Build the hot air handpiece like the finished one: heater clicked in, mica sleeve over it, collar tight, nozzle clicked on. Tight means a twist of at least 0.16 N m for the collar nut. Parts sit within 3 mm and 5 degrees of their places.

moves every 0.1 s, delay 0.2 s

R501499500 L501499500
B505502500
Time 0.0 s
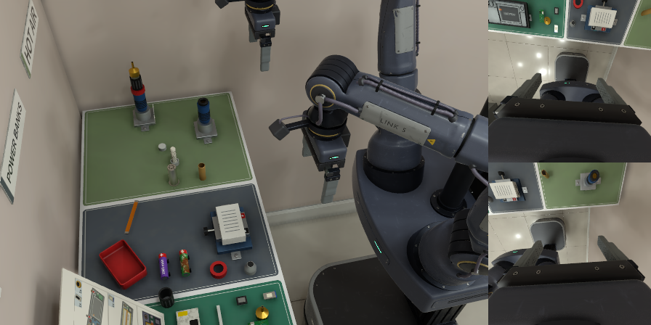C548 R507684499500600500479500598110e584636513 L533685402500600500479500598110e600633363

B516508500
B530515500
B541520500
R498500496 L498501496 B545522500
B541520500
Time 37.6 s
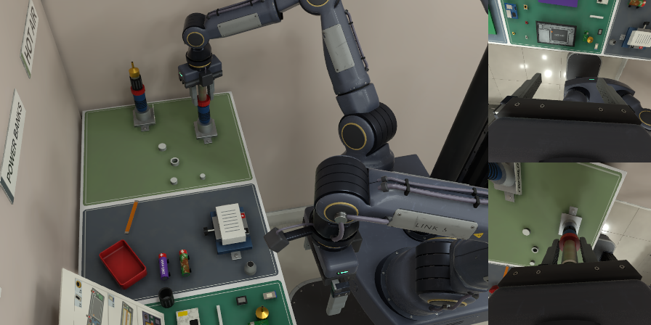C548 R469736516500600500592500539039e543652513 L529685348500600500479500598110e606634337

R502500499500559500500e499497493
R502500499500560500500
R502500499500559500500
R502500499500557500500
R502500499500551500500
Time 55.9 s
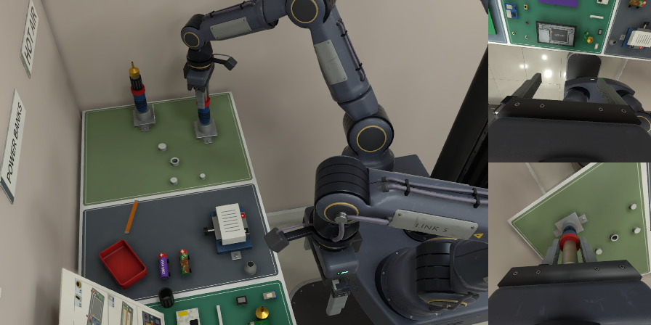C548 R469737516500600500477500403039e534643490 L529685348500600500479500598110e606634337

hold
R501499500500502500518
hold
hold
hold
hold
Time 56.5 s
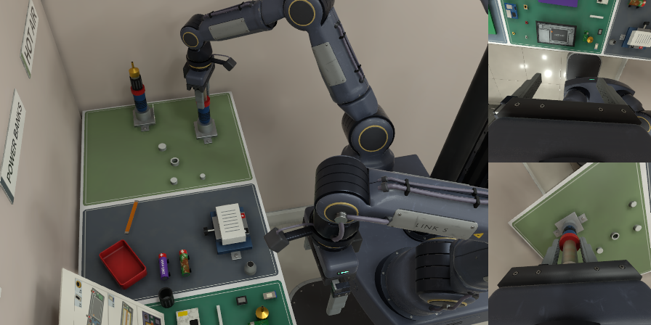C548 R469737516500600500475500403045e534643489 L529685348500600500479500598110e606634337

hold
R501496500500497500500
R501487500500487500500
R501477500500476501500
R501469499500463501500
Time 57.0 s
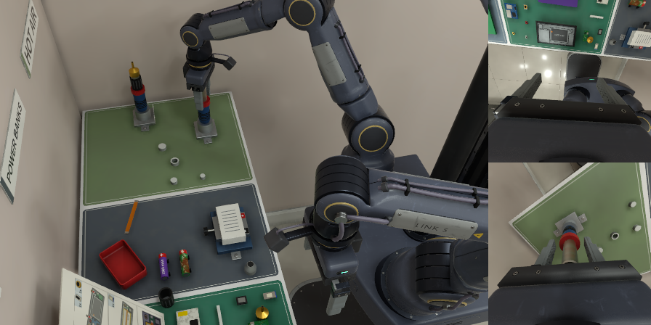C548 R469735516500600500481500402057e534642489 L529685348500600500479500598110e606634337

R501467499501455500500
R501465498500451500500
R501470492500451499500
R498482474500450500500
R496497455500450500500
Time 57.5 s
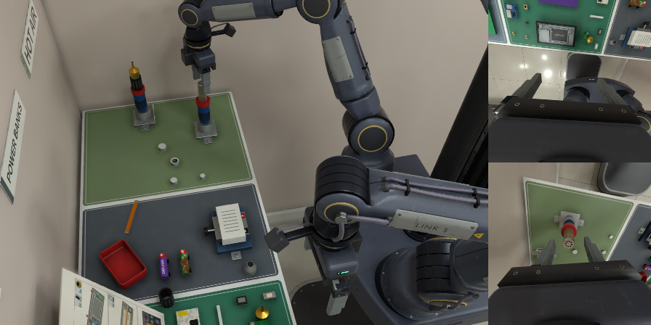C548 R469719515500600500552500414057e540640491 L529685348500600500479500598110e606634337

R496507448500451500500
R496511448500451500500
R496512448500451500500
R496512448500452500500
R496512446500450500500
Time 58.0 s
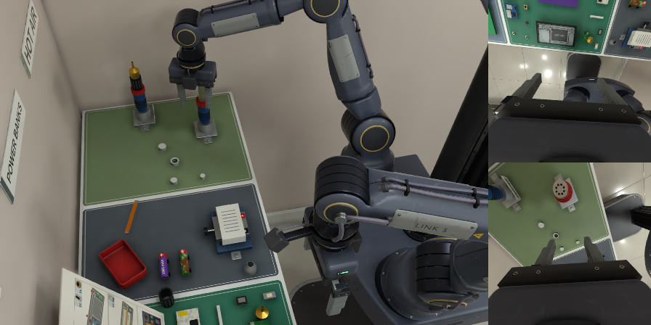C548 R466720491500600500600500491057e542639489 L529685348500600500479500598110e606634337

R495512448499451500500
R495513447499450500500
R496512449500452500497
R496512449500452500500
R495512447500450500500
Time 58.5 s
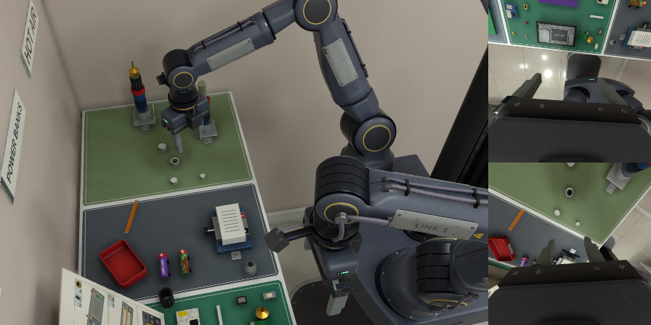C548 R463727462500600500566500575057e534641484 L529685348500600500479500598110e606634337

R495512448500450500500
R496512447500450500500e474516485
R496512447499451500500
R496512448499454500500
R496512448500463501500
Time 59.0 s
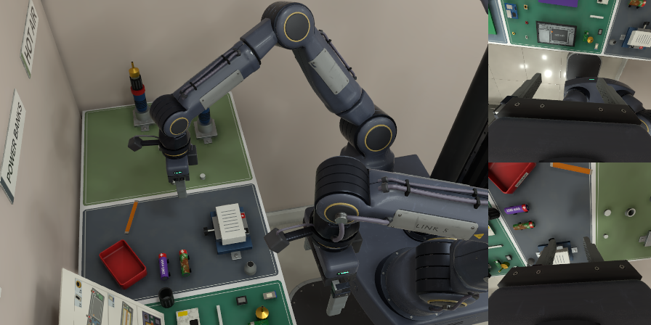C548 R460734433500600501478499598054e521648476 L529685348500600500479500598110e606634337

R495512448500475501500
R495512449499488500500
R496512449
R496512449
R496513449
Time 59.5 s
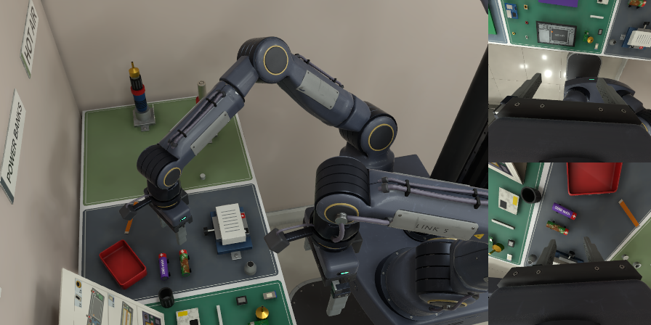C548 R456742401501600500434500575054e508661456 L529685348500600500479500598110e606634337

R495513449
R496513456
R498517472
R499517488
R500509497
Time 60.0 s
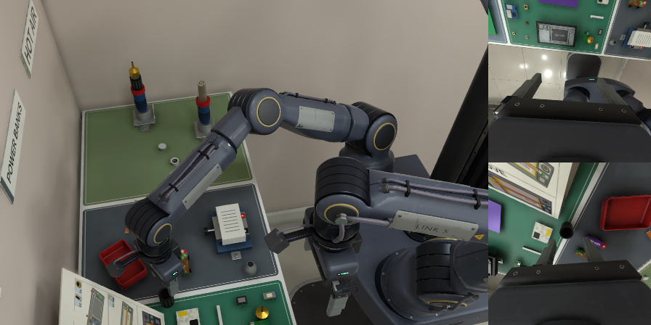C548 R454749378501600500434500575054e504673437 L529685347500600500479500598110e606634337

R501502500
hold
hold
R500499502
hold
R500499503
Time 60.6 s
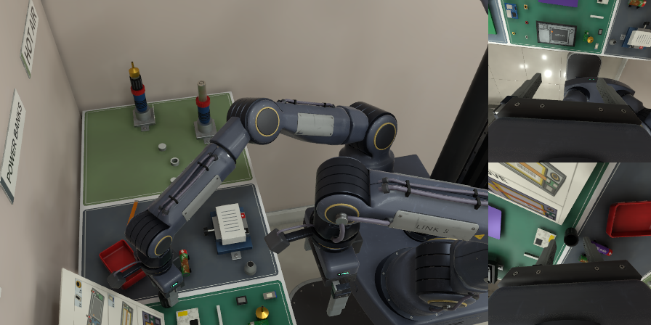C548 R454753376500600500434500575054e504677434 L529685348500600500479500598110e606634337

R500499503
hold
hold
R501508502500500500495
R501518502500500500491
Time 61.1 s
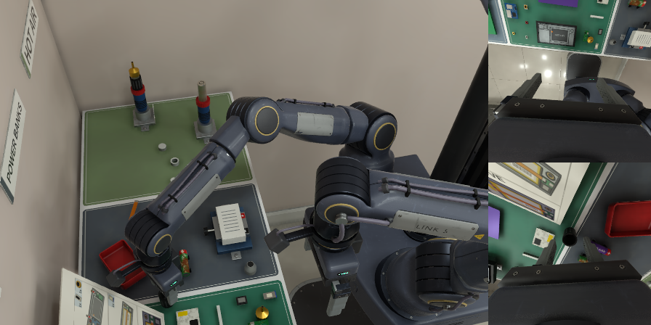C548 R453753376500600500434500575054e504676434 L529685348500600500479500598110e606634337

R501522501
R501518501
R501510501
R501503501
hold
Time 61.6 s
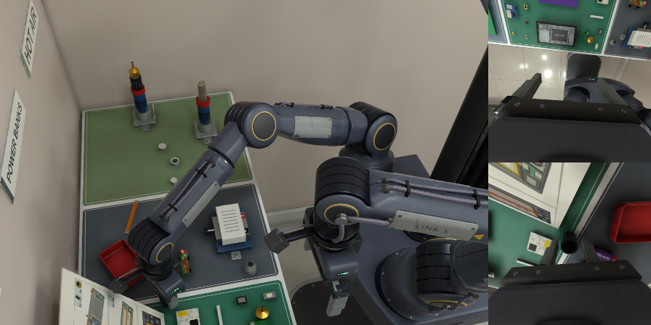C548 R453761377500600500434500575045e502680434 L529685348500600500479500598110e606634337

R501499501500500500483
hold
hold
hold
R501497500e499502502
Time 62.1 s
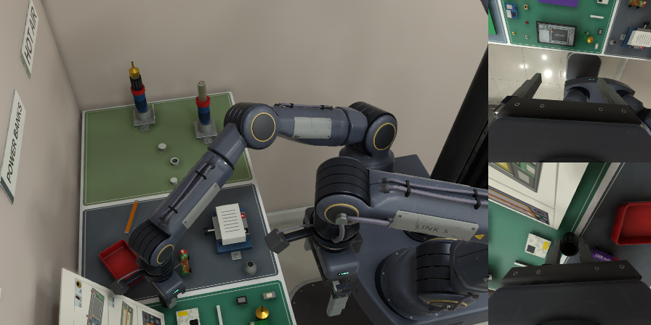C548 R453762377500600500434500575031e502680434 L529685348500600500479500598110e606634337

R501488501e500498503
R501479505e502491505
R502473517e504480516
R504472533e504473529
R505476546e506470539
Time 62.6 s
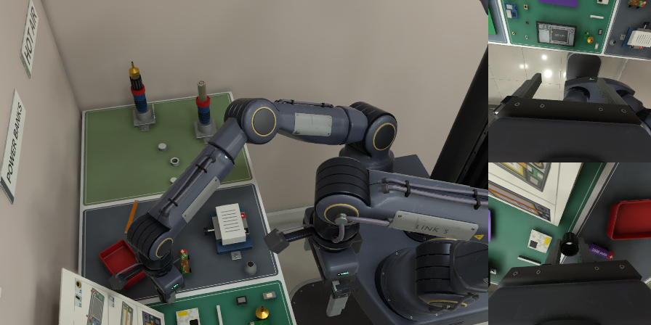C548 R454756378500600500434500575031e502678435 L529685348500600500479500598110e606634337

R506480552e508472543
R507483553e510475542
R507483553e512477541
R506483554
R506483552
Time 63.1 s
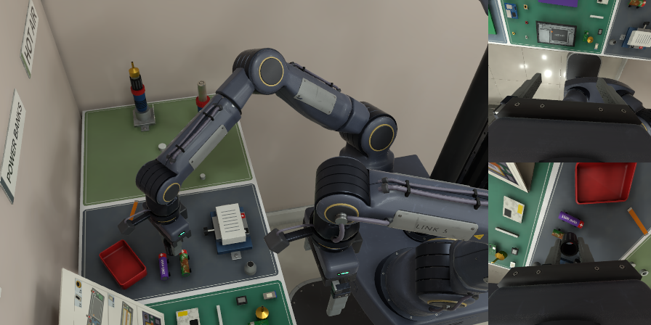C548 R456745404500600500434500575031e507662456 L529685348500600500479500598110e606635337

R506483553
R506483554
R506483554
R506483552
R506483552
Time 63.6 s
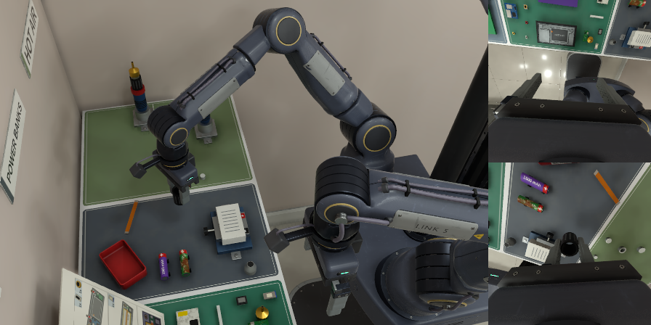C548 R460736433500600500434500575031e517651476 L529685348500600500479500598110e606634337

R506483552
R506483552
R507483554
R507483553
R506483551
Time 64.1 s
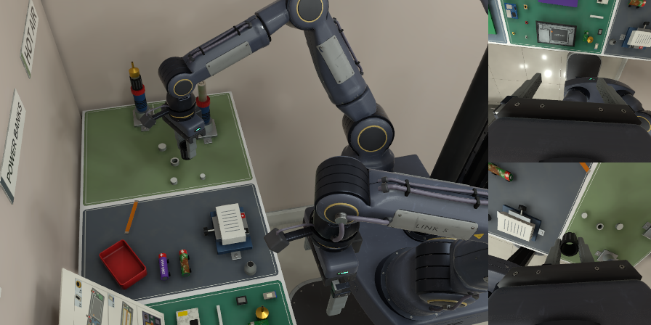C548 R463726462500600500434500575031e530645489 L529685348500600500479500598110e606634337

R506483552
R506483553
R506483553
R506483552
R506483551
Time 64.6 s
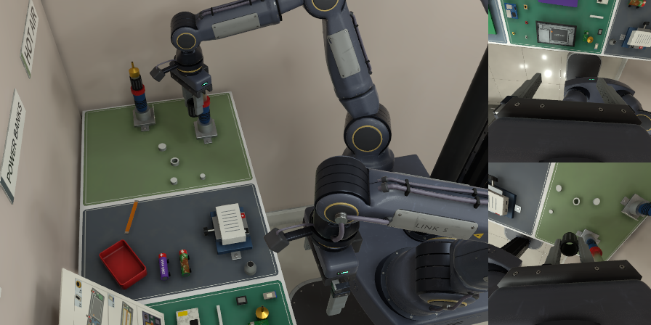C548 R466716494500600499434501575031e543642497 L529685348500600500479500598110e606634337

R506484549
R505495537
R504505521
R502505509
hold
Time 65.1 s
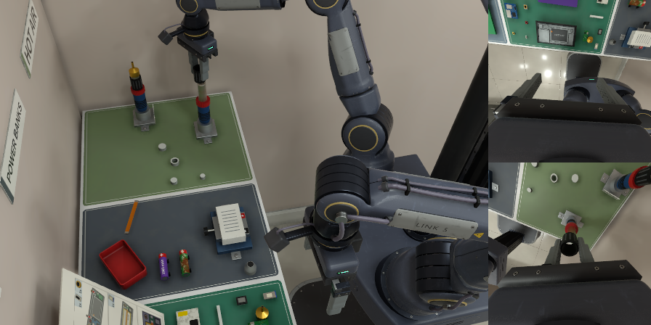C548 R468712515500600500434501575031e545642500 L529685348500600500479500598110e606634337

hold
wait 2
R501500499
R502500498
R502499498
hold
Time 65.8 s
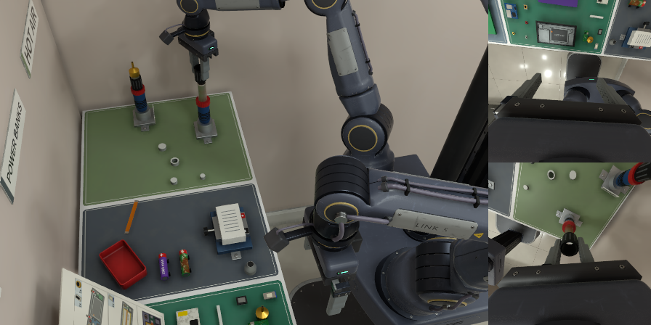C548 R469713516501600500434500575031e544642500 L529685348500600500479500598110e606634337

R501499499
hold
hold
R501501500
R501505500
R502507500
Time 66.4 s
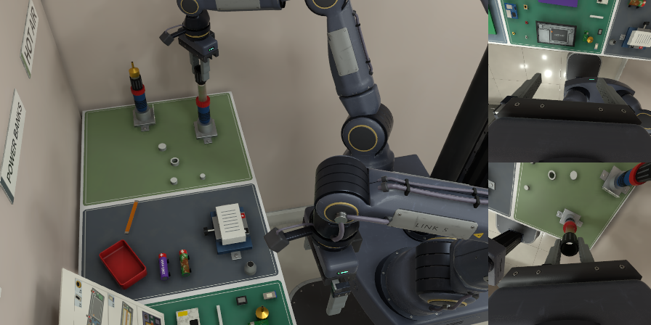C548 R469713515500600500434500575031e545642500 L529685348500600500479500598110e606634337

R502507500
R501510500
R501516500e499503505
R501519500
R501519500
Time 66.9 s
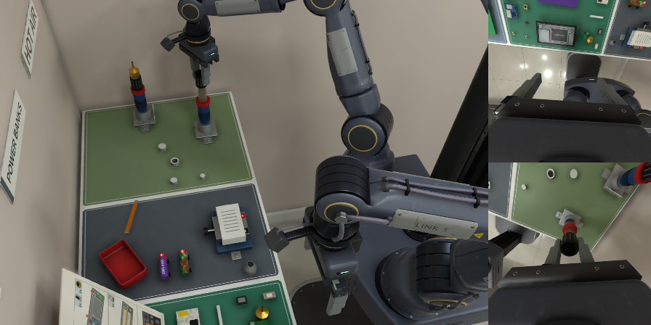C548 R469718516500600500434500575031e544643501 L529685348500600500479500598110e606634337

R501518500
R501518499
R501514499
R502509500
hold
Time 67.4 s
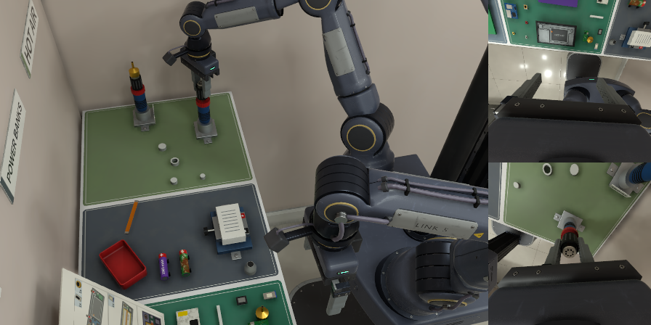C548 R469730516501600500434500575031e542645503 L529685348500600500479500598110e606634337

R501500500
hold
hold
R501500499500500501517
hold
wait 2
